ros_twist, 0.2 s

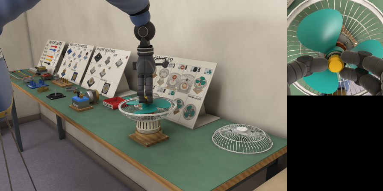R 668 -373 158, 0 0 -100, -48 -88 0, 18, tips 0 -23 158, 15 18 160, -15 18 160. Base. Camera 278 -1352 490, 34 90 -28, 93 -37 -4

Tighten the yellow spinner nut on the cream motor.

twist: {linear: {x: 0.000, y: -0.005, z: 0.004}, angular: {x: 0.00, y: 0.01, z: -1.77}}
gripper: {position: 0.003}
thumb: {thumb_x: 0.000, thumb_y: 0.010, thumb_z: -0.005}
index: {index_x: 0.000, index_y: -0.005, index_z: 0.000}
middle: {middle_x: 0.000, middle_y: -0.006, middle_z: -0.005}
cmd_vel: {linear: {x: 0.000, y: 0.000}, angular: {z: 0.00}}
